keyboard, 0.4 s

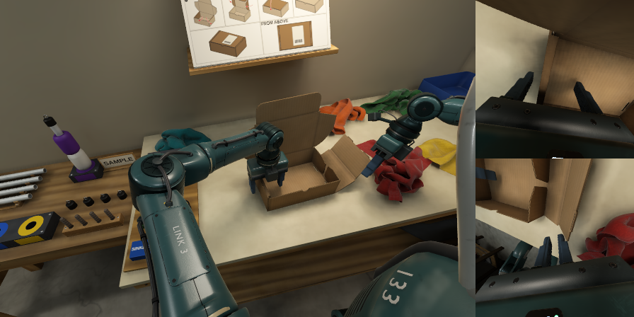R 344 505 434, -36 92 -14, 72 38 58, 14. L 53 570 449, 0 100 3, 97 -1 26, 80. Base. Camera 600, -5 70 71, 100 7 0

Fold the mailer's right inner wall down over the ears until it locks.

R> d39 f23 s5 k9 e18 j6 L> d6 f17 w2 k1
